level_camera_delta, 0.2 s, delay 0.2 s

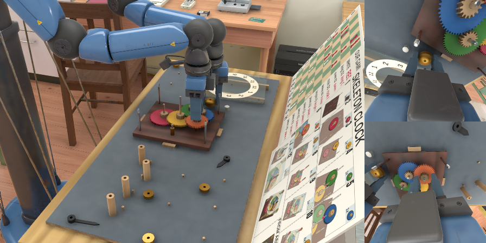R 38 594 926, 0 100 0, -16 0 -99, 31. L 86 646 1073, 0 100 0, -100 0 -3, 36. Base. Camera 685, 0 56 83, 100 0 0

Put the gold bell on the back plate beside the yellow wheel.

R457481435500513501497 L485425479500500500491 B500500500
